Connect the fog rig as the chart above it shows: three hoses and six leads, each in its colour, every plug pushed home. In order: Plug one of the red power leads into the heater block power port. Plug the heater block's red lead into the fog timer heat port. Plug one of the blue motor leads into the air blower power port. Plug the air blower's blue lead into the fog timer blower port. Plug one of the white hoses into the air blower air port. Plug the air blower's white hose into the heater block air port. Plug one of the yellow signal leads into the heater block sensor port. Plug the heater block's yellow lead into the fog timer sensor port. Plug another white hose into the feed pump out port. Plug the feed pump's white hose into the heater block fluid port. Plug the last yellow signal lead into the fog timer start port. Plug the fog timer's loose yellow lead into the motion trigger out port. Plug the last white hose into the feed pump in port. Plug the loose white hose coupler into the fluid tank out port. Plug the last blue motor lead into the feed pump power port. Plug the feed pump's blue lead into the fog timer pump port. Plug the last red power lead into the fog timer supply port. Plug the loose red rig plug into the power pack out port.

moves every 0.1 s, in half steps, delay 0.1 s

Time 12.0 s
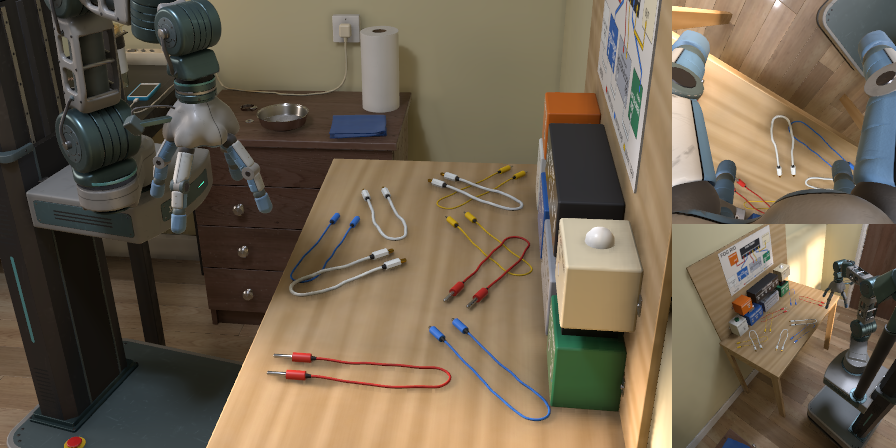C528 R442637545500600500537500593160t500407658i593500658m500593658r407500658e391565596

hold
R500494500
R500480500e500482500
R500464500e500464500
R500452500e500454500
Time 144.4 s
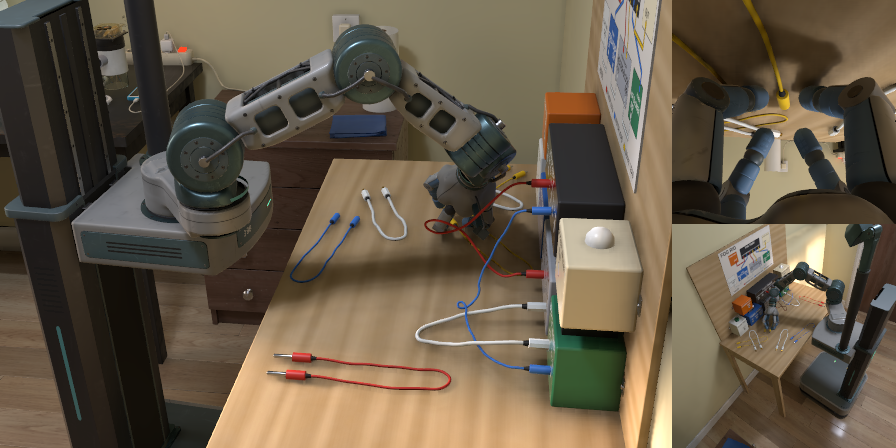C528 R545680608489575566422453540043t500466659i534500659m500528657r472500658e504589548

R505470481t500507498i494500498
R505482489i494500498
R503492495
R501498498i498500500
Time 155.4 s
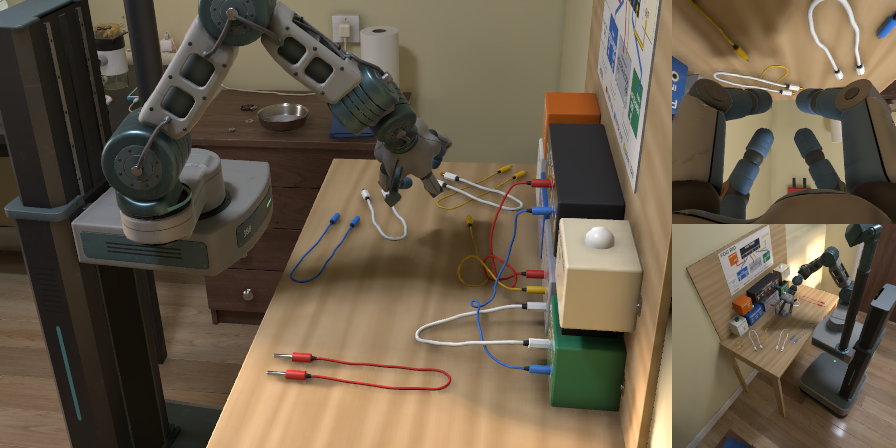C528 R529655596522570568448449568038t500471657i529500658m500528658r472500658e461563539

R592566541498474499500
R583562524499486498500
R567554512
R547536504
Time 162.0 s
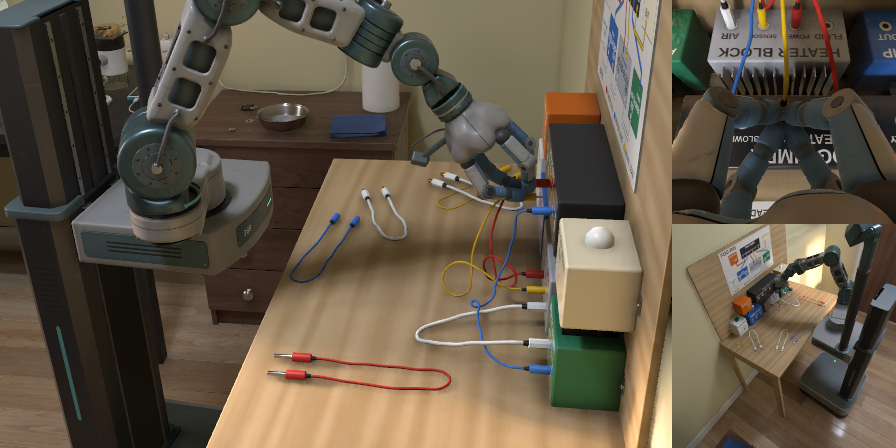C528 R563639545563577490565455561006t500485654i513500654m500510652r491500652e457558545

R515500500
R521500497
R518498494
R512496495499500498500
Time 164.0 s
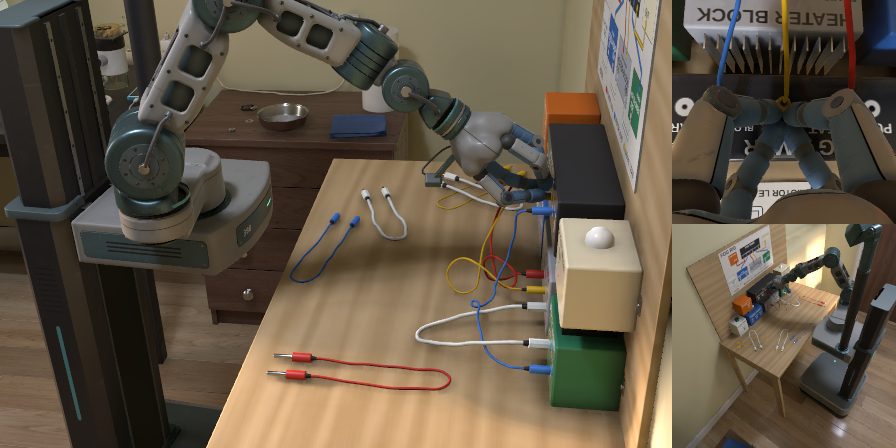C528 R569638544579561490551444565006t500484654i512500654m500509652r492500651e457560546

R487502503t500490504i514500504m500516506r484500506
R485502502t500489504i515500505
R487498501t500489502i514500503m500512503r487500504
R483490502t500495500i506500500m500509501r488500502
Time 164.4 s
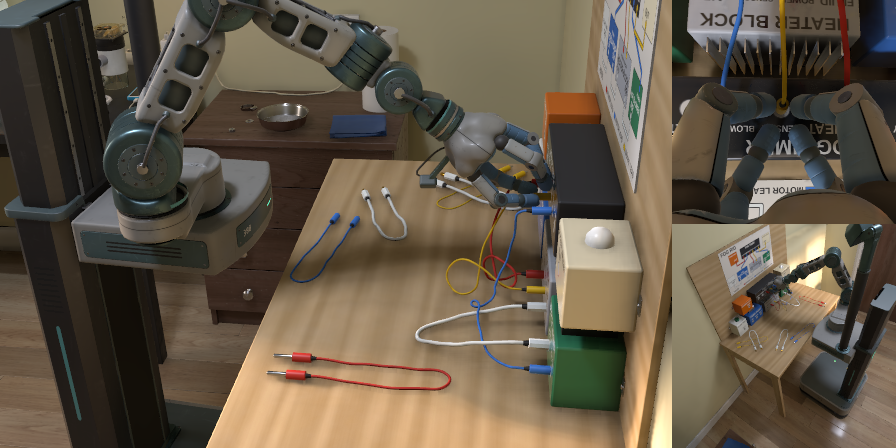C528 R567638544579560490551443565028t500475658i524500657m500522657r479500656e455560546

R478484504t500499499i502500499m500504500r490500501
R477482508500498500500i499500499r498500500
R479482515500496500500i499500500m500499500r502500500
R478482537501482502500r503500499
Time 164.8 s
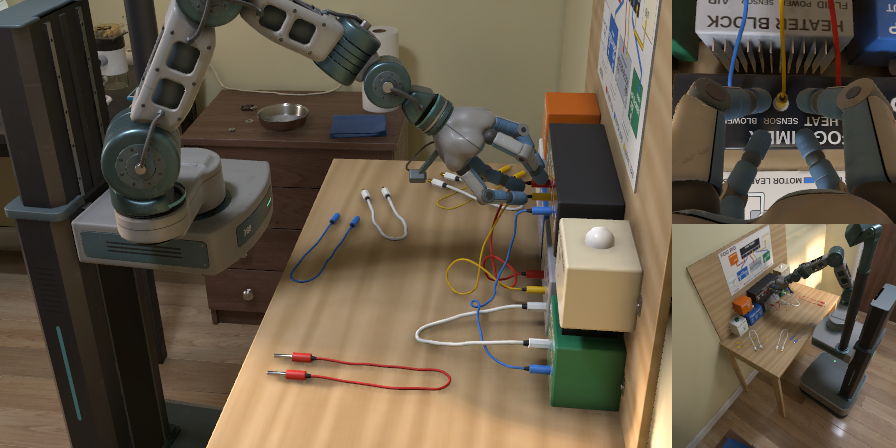C528 R562635545580560490551443565040t500471658i529500657m500529658r468500658e450558546

R474480559500468506500
R475484572500454508500
R481494580500446508500r501500500
R487500581498444508500
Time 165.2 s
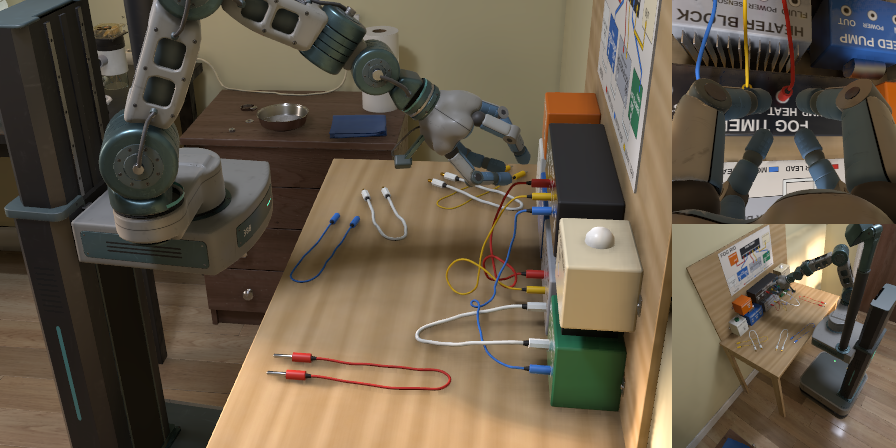C528 R557631556578562506538445574039t500471657i529500657m500529658r471500657e444555545

R489504580498442508500
R489508580498440508500
R491512578498442506500
R493514579497442505500
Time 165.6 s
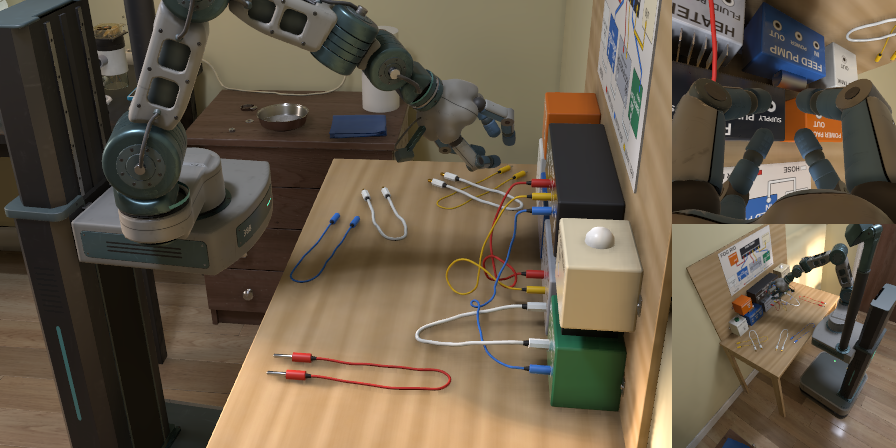C528 R554632574565567535508448585039t500471657i529500657m500529658r472500657e449556542

R495516579495442505500
R495520579494442507500e574532503
R495524579494444507500
R495526579495444505500
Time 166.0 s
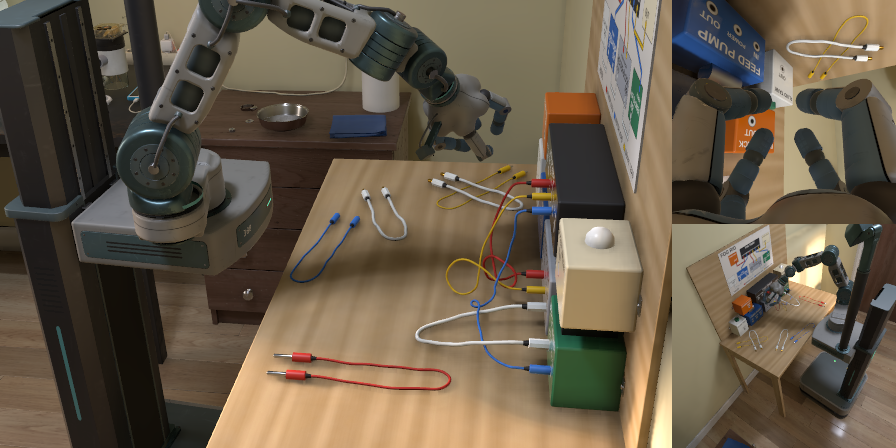C528 R552636592543571555474451583039t500471657i529500657m500529658r472500657e462560542

R497530582495444503500
R496534584493444502500
R496534584493444502500
R496538586494444500500
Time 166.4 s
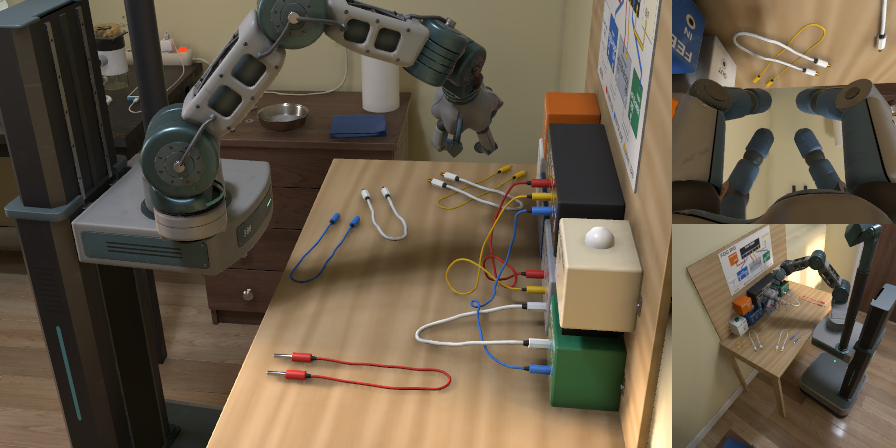C528 R550642609516575564444454568039t500471657i529500657m500529658r472500657e481568547

R495544588494444500500
R495550590492444498500
R494556592492444498500
R491564595492448498500
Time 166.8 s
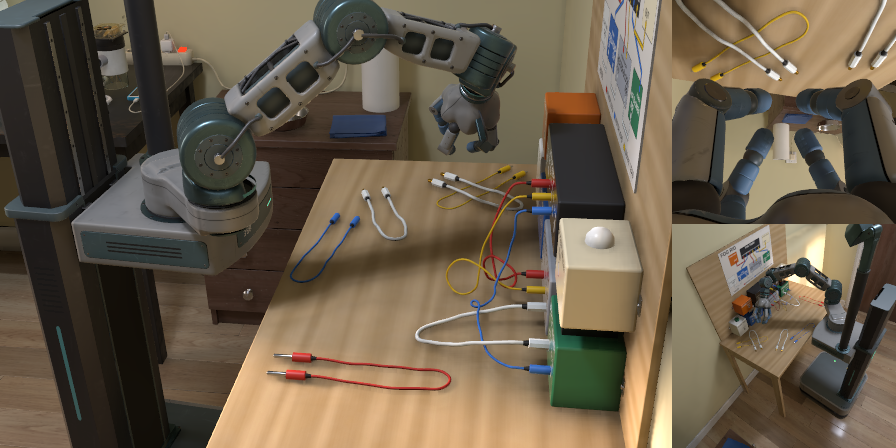C528 R549651628489579561420457542039t500471657i529500657m500529658r472500657e501578560

R492570593494454498500
R491566578497468497500
R491556556499482498500
R492538531
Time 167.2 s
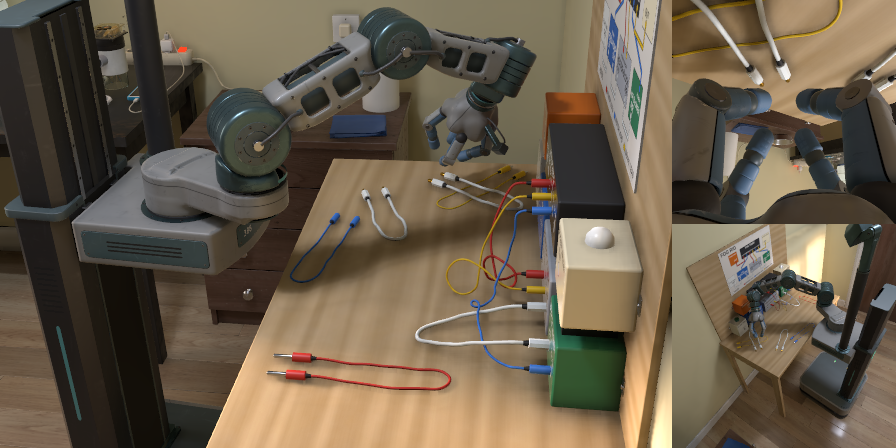C528 R547666646471581550410459515039t500471657i529500657m500529658r472500657e516591578

R496522515
R498510506
R500502500
hold
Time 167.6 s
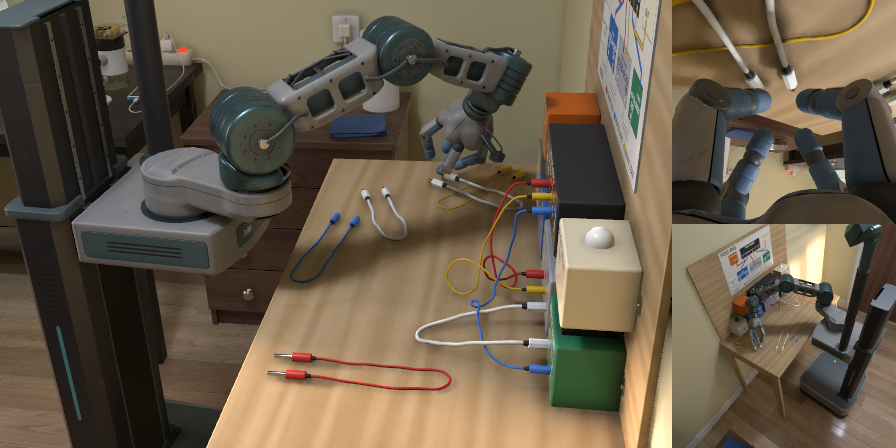C528 R545672651470582549409459512039t500471657i529500657m500529658r472500657e517594582

hold
R495508503502500501500t500501500m500499500
R492516506503500503500t500506497i490500496m500490496r510500496
R488528505509498506500t500503500i497500500m500498500r502500500
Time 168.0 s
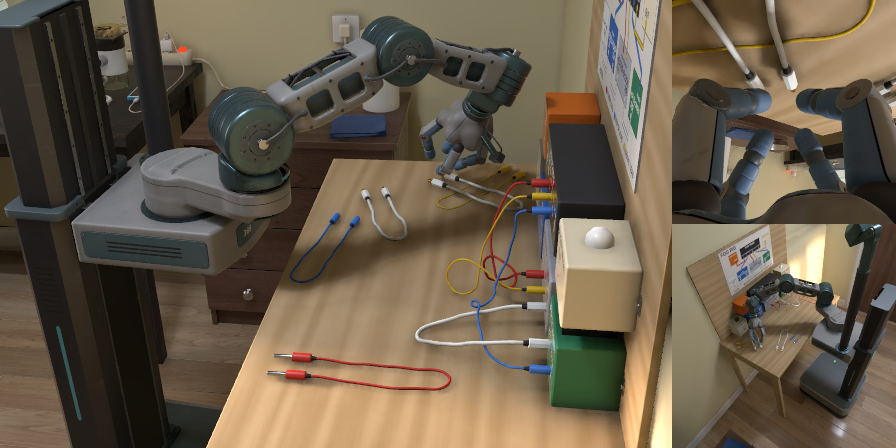C528 R545672651470581550409459512038t500471657i529500657m500528658r472500657e517595582

R488536507514496510500t500507497i488500495m500488495r512500495
R493532504512498507500t500499502i503500502m500503502r497500502
R497524503t500504498i492500497m500491497r508500497
R498518499t500497502i506500503m500506503r494500503
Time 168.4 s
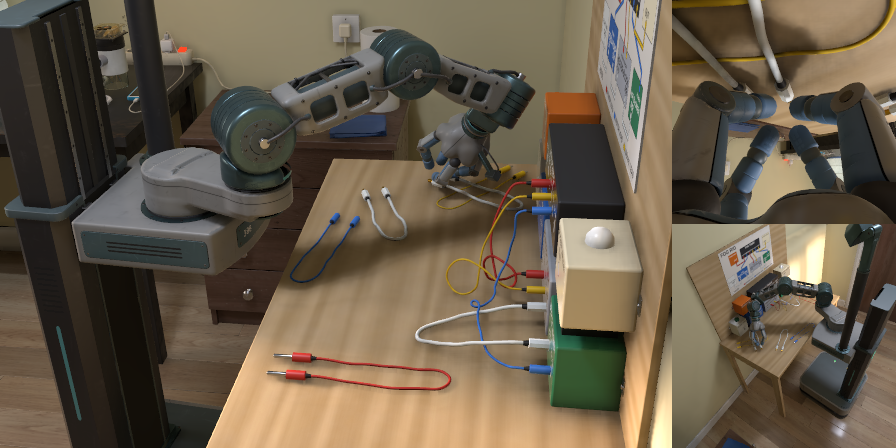C528 R543679652465576555412454507024t500477656i520500655m500520655r480500655e520601582

R500518500i505500502m500505502
R502516501
R500512500t500504501i497500501m500497501r503500501
R498510499e502514501
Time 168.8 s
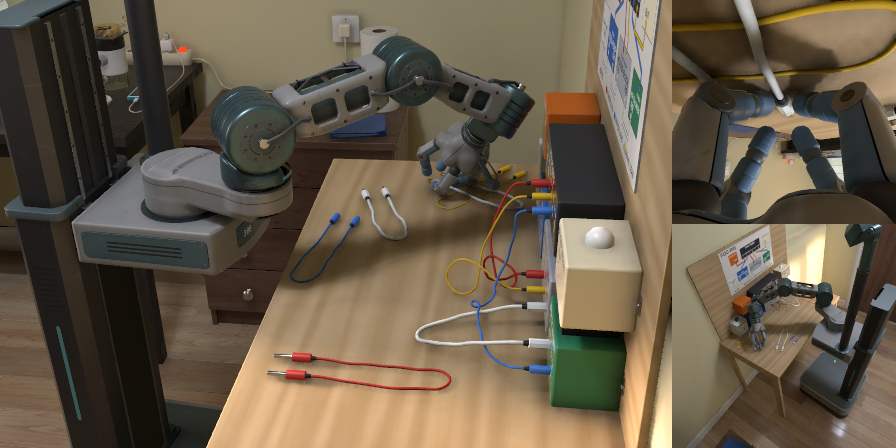C528 R543682652465575556412454507030t500476657i524500657m500525657r475500657e520603582

R498512499t500501501i500500501m500495500r505500500
R498512499t500501500i499500500m500498499r501500499
R498514499t500512494i483500491m500482490r517500491
Rt500522487i468500479m500468478r532500479
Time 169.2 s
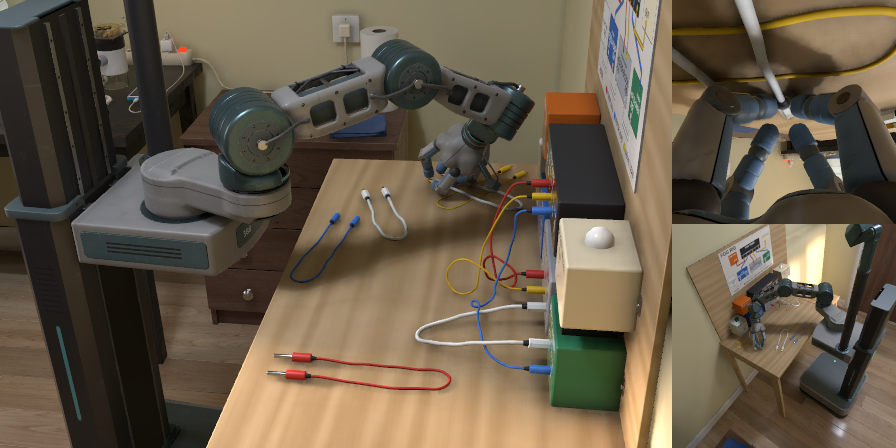C528 R543682652466575556411454507022t500479657i521500657m500520658r480500657e520604581

Rt500528481i459500469m500462470r538500470
R498510501m500471476r530500475
hold
Rt500526483r529500476
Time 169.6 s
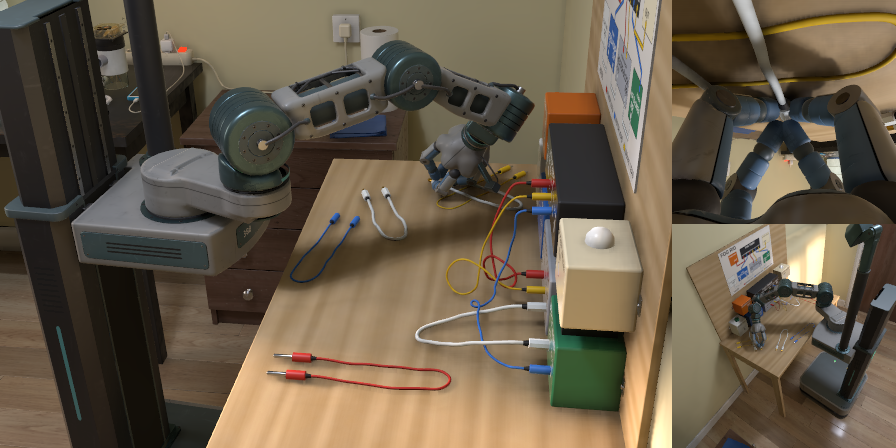C528 R543683652465575556411454507006t500482655i518500655m500507651r491500651e520604581

hold
R499508502
R499498502
R499488502
R498478499
R500472492500504500500t500522487i466500477m500478483r524500482
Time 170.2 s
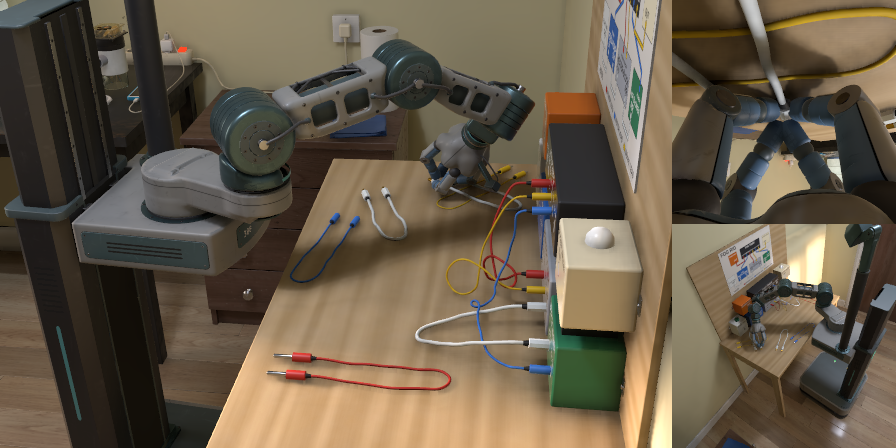C528 R543682653465576555412454507006t500482655i518500655m500507651r491500651e520604582

R502464478500518500500t500517491i473500484m500484490r517500489
R502458461500534500500t500512495i481500490m500492496r509500495
R501464449500548500500t500513494i479500489m500490494r511500494
R502474445500554500500r512500493
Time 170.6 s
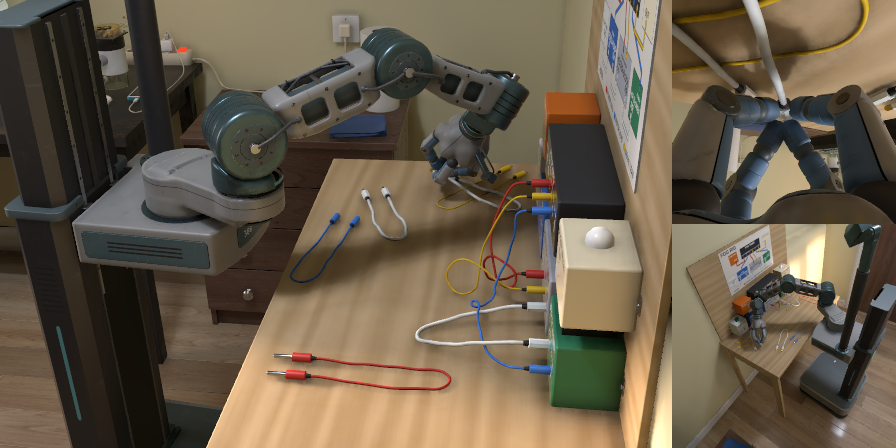C528 R543675648473576559413454519008t500482656i519500656m500508652r490500652e514596575

R502484447500556500500t500516491i474500484m500485490r516500489
R502488447500558500500t500519489i470500481m500481487r520500486
R501492449500558500500t500522487i466500477m500478483r524500483
R503494449500558500500t500524485i463500473m500474480r527500479
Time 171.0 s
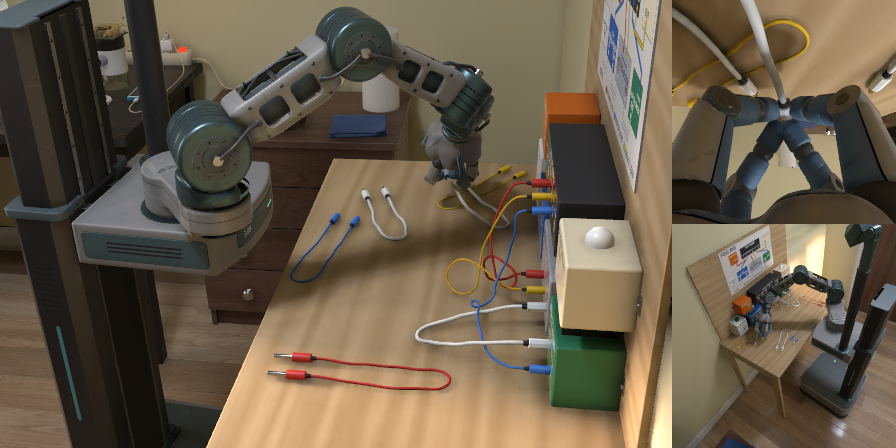C528 R545671637499575566428454552007t500482655i519500656m500508652r490500652e497585564

R505496450498556499500t500526483i459500468m500471476r530500475
R505496450498556499500m500472476
R505498452500558500500
R505498452500558500500t500524484e439476502
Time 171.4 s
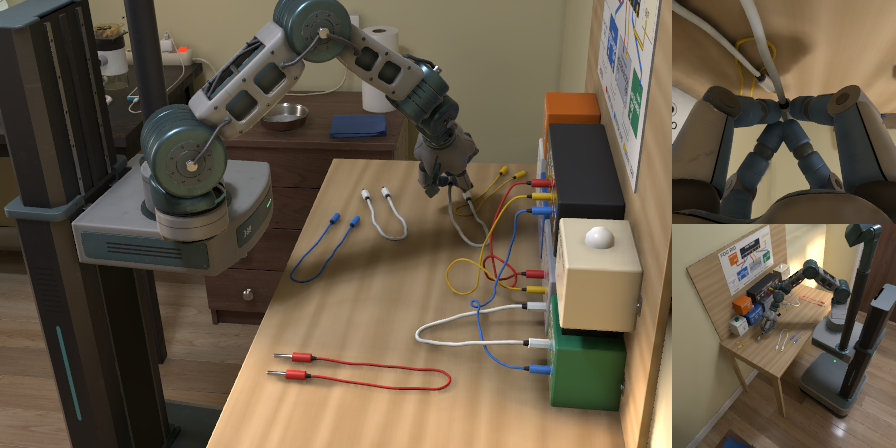C528 R546670626526575560456454577004t500484654i519500656m500507651r491500652e483576560

R507500452498558499500
R507500452498558499500
R509502453500558500500
R510502453500558500500
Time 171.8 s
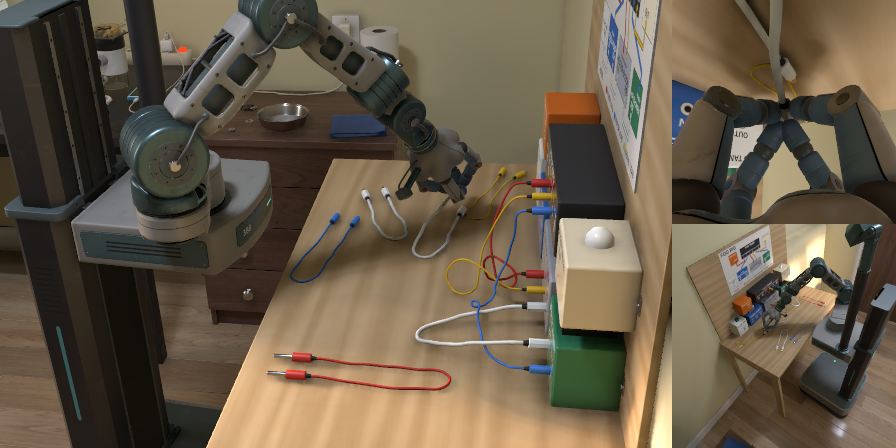C528 R548670615549575544492453588004t500485654i519500656m500507651r491500652e472571561

R513504452498558499500
R517504451498558499500
R519506451498558501500e506498533
R522506450498558501500e521502537
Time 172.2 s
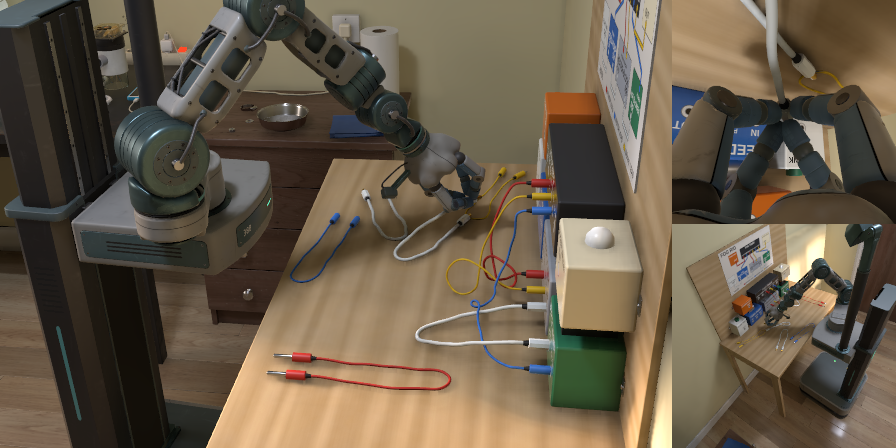C528 R551671604563575521529453583003t500485654i519500656m500507651r491500652e467570566

R528510448498558499500
R536512443500558500500
R546514444500552500500
R555516448498542499500
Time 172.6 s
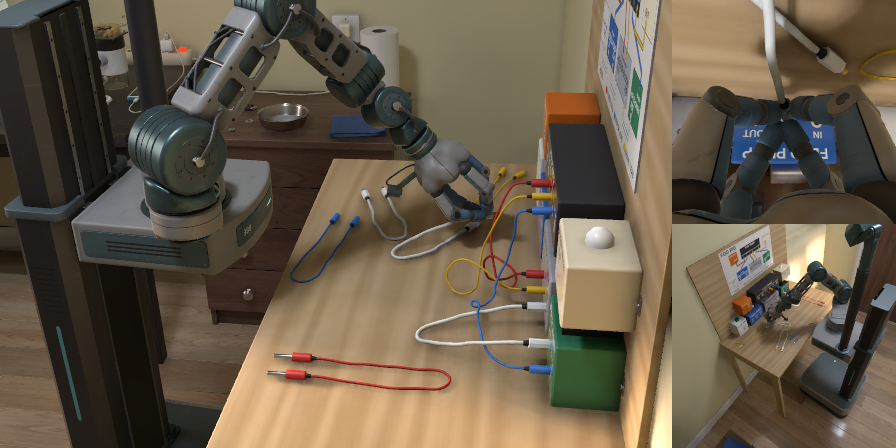C528 R557672591565575493561453564003t500485654i519500656m500507651r491500652e472572573

R552516462498524501500t500522486i461500471m500475479r527500478
R541512478i460500470m500474478r528500477
R526508488500502500500t500523485i459500468m500472476r530500475
R516504496t500519489i464500475m500478483r524500482
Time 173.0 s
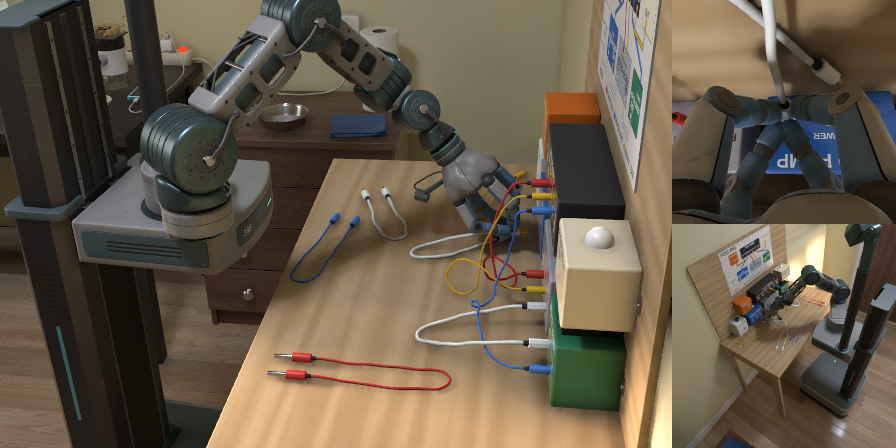C528 R567675582562576480572454551003t500485654i519500656m500507651r491500652e481577574

Rt500514492i471500482m500485489r517500488
R502500499t500509496i479500488m500492495r510500494
Ri480500489m500493496r509500495
Rt500509496m500492495
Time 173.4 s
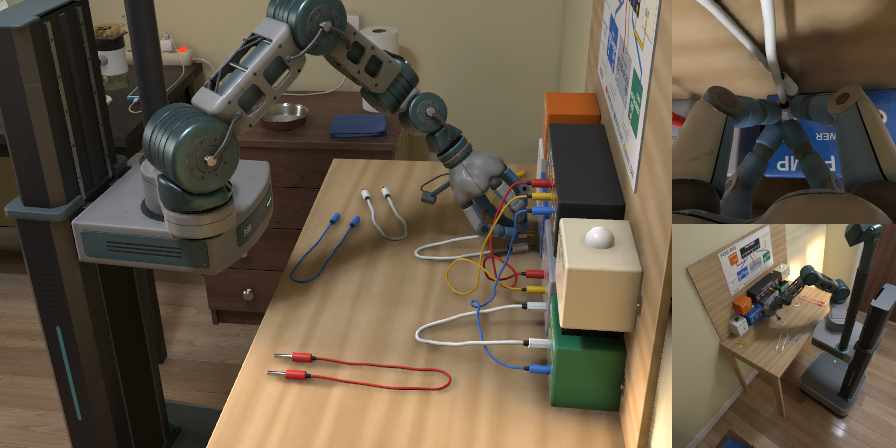C528 R569676582563575480572454551005t500484654i520500657m500508651r490500652e482578574

hold
R504502499
R511504499
R517502498
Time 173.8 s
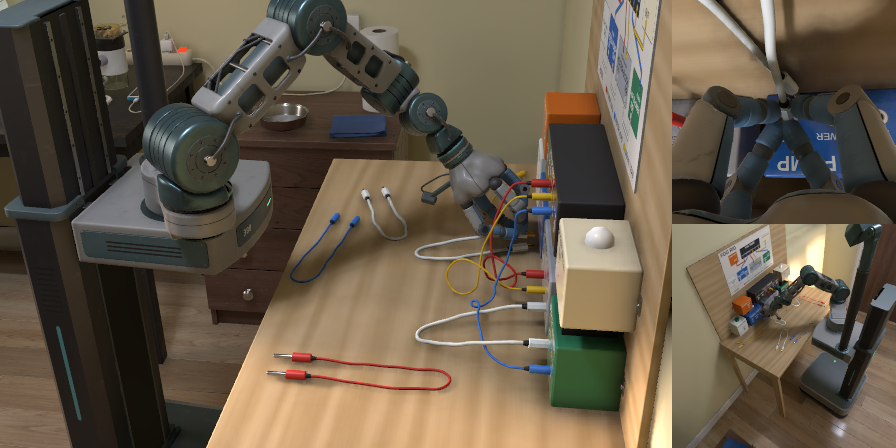C528 R570676582563575480572454551006t500484655i520500657m500509652r489500653e482578574

R521500497
R519498497
R513498497
R513498497499496496500t500513493i475500485m500487491r514500490
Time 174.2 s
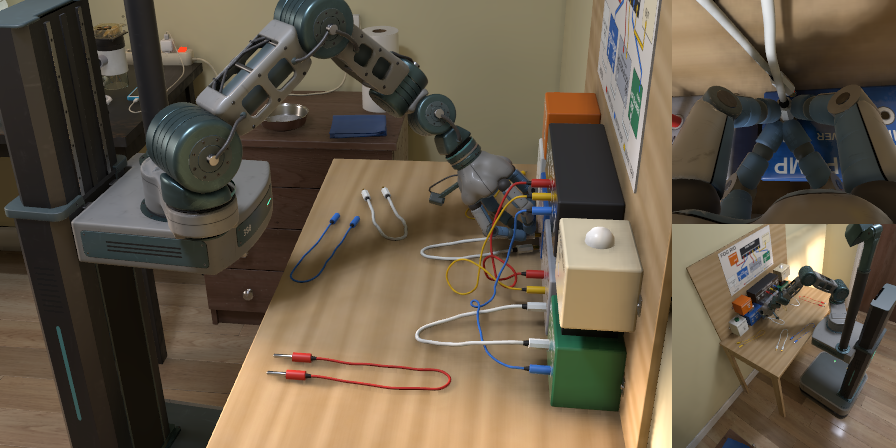C528 R573676581562576480573454551006t500484655i520500657m500509652r489500653e485580574

R516498496500490494500t500516491i470500481m500483488r519500487
R514498495500488494500t500518489i467500478m500479485r522500484
R518496494498486493500t500521488i463500474m500476482r525500481
R524498494498488493500t500523486i460500470m500473478r529500477
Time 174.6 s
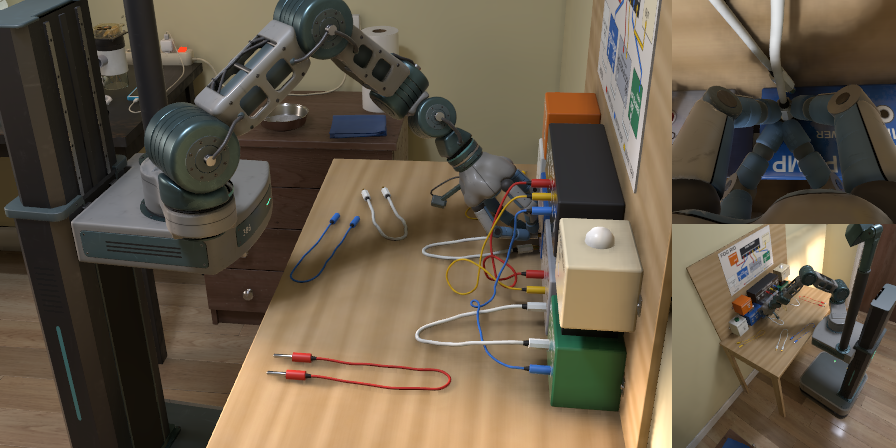C528 R574676581565574483569453555004t500485654i520500657m500508651r490500652e485580573

R527496493500492494500t500523485i458500467m500472476r530500475
R524496494502496494500
hold
hold
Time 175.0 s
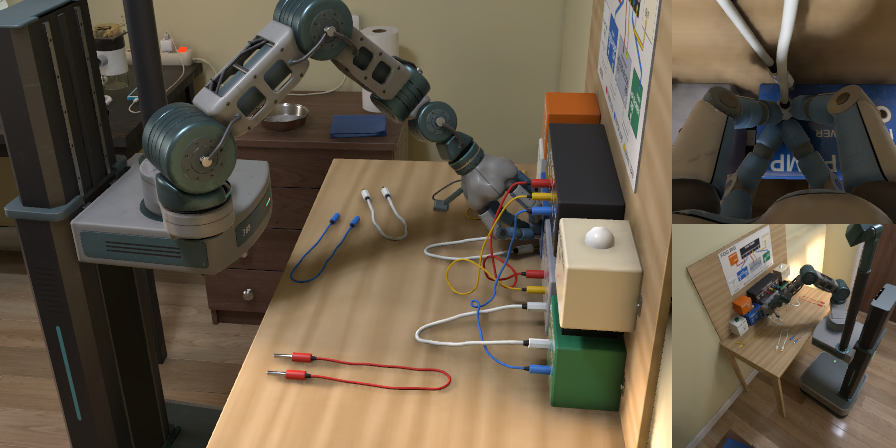C528 R576676581567573487564452560002t500486653i520500657m500507651r491500652e485579571

R508498500t500517490i467500478m500479484r523500483
R499500502t500506497i488500494m500492495r508500495
R495500503t500499500i501500500m500501500r499500500
R491500504
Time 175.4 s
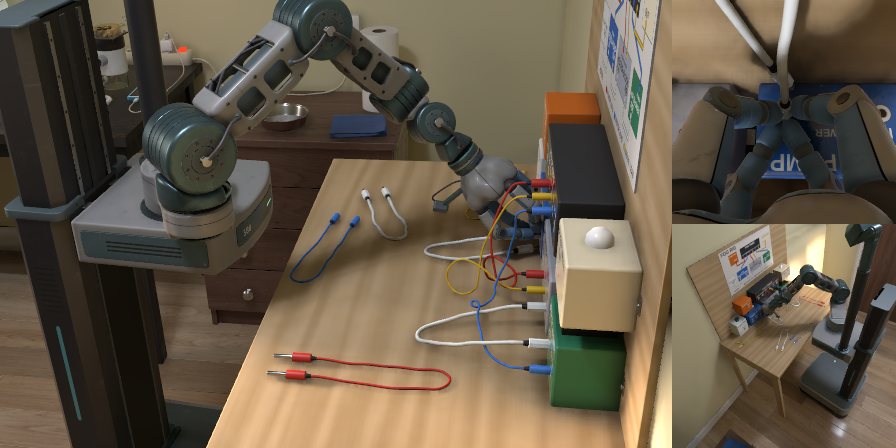C528 R575676581568572487564451560003t500485653i521500657m500508651r490500652e484579571

R489500503t500498500i501500500m500502500r498500500e486502498
R484498504t500500499i499500499m500499499r501500499
R478490504t500493501i504500499m500508501r494500500
R478484504t500491504i501500500m500506506r496500505
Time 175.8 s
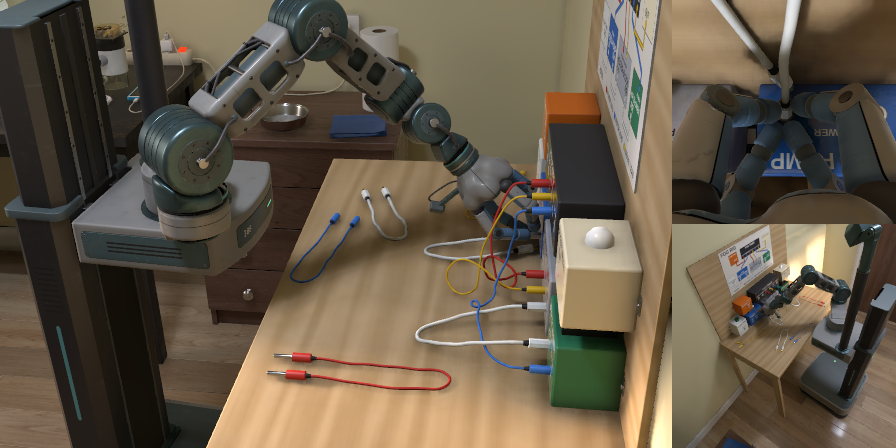C528 R573675581568572487563451560008t500483653i523500657m500510652r487500653e482579571

R479484503t500492504m500506506r495500505
R477484500501498504500t500495503i501500501m500503504
R469480494502492515500m500497501r503500501
R458480487503484528500m500495500r505500500
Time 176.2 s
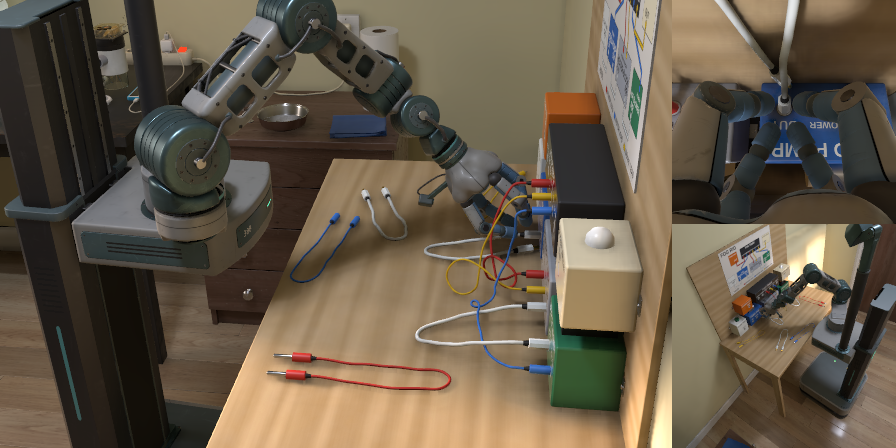C528 R568672582568573488563451560024t500474657i525500657m500517657r481500657e478576570

R456488478504480538500t500499500i501500500m500495500r505500500
R461500475505478545500m500495500r505500500
R469514477502480540500m500495500r505500500
R476524483501484529500m500495500r505500500
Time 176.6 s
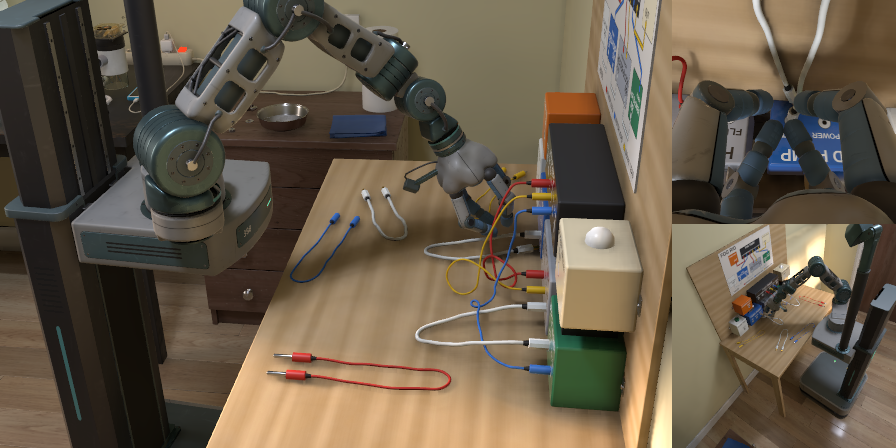C528 R559670578549587497565466568021t500473658i526500658m500512658r487500658e475568561

R486524490502490517500m500494500r506500500
R495518495t500506498i492500497m500491495r509500495
R499510498t500519491i473500486m500473481r527500481
R500504500t500505500i496500500m500496498r505500498
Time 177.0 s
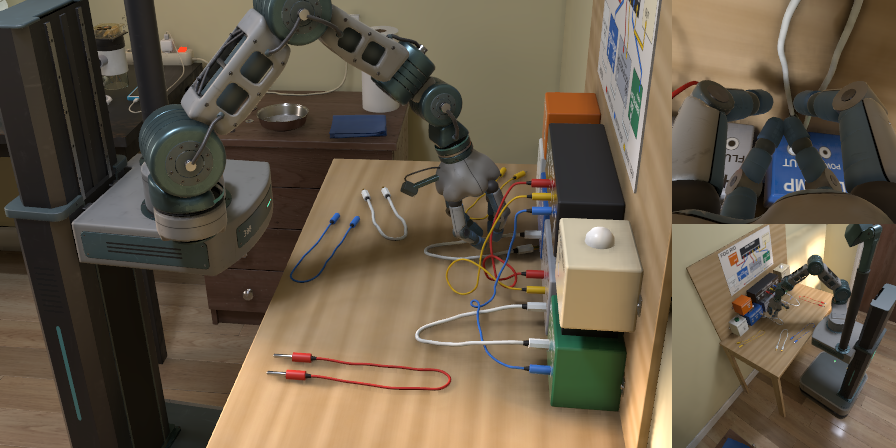C528 R555675576536593501564474573017t500474657i525500657m500510659r489500659e478569558

Rt500499503i502500504m500498500
R500500500t500496505i506500506r503500500
Rt500502501i500500502
Rt500505500i496500500
